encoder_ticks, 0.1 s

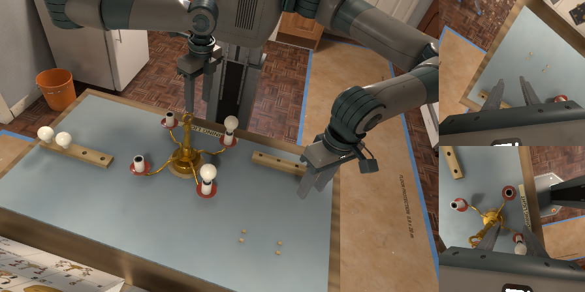R joints 89 18 -84 121 -88 95 35, 451 0 191, 0 1 -100, -93 37 0, 62. L joints 90 54 -88 96 -90 91 -93, 626 363 170, 0 0 -100, 69 -72 0, 44. Torso joints 789. Base. Camera 1111 212 757, -67 -13 -73, -30 95 10
3064,2248,1087,3420,1041,3124,2441,62,3070,2658,1041,3143,1022,3086,984,44,789,0,0,2048

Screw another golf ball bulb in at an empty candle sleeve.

3053,2363,1091,3458,1038,3131,2233,62,3069,2659,1041,3143,1022,3086,984,44,789,0,0,2048
